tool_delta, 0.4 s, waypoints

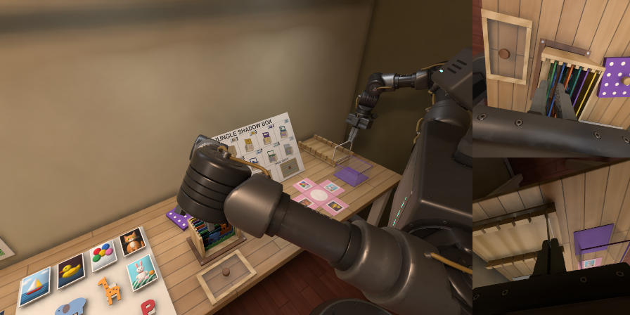R 554 613 1051, -25 95 -16, 54 0 -84, 2. L -121 600 522, 0 100 0, -54 0 84, 15. Base. Camera 721, -3 55 84, 100 5 0

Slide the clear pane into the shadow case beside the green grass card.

R496500489500500500498 L500500486500500499503 B500500500
